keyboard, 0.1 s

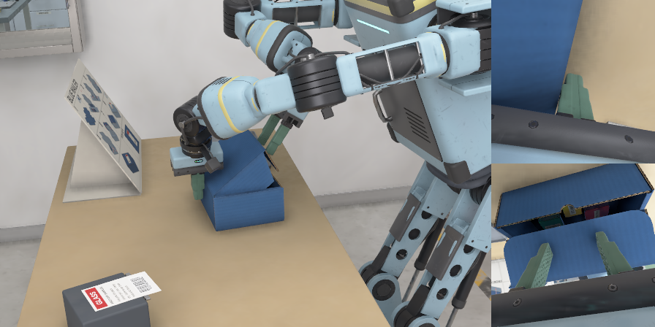R 22 545 1518, -55 82 -14, 25 0 -97, 60. L -141 641 1474, -5 97 24, -97 1 -26, 0. Base. Camera 1487, -2 36 93, 100 5 0

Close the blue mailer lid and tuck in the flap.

R> a2 f4 L> f1 z3
